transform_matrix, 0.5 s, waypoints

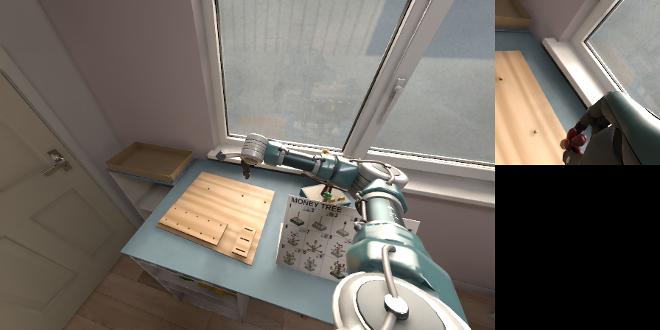R 568 -296 1150, 1 -3 -100, 93 -36 2, 12, tips 15 27 124, 16 62 125, 6 45 63, -10 43 56, -22 42 51. Base. Head -30 40. Camera 127 -48 1619, 66 -38 -64, -50 -87 0
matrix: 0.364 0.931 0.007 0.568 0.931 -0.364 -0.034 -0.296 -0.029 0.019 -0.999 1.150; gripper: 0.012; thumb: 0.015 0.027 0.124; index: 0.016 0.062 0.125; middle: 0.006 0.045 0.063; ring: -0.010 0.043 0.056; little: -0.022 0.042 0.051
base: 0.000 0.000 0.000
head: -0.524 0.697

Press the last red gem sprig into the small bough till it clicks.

matrix: 0.526 0.851 -0.008 0.525 0.850 -0.526 -0.033 -0.410 -0.032 0.010 -0.999 1.200; gripper: 0.000; thumb: 0.016 0.034 0.122; index: 0.017 0.055 0.123; ring: -0.010 0.043 0.057; little: -0.021 0.041 0.052
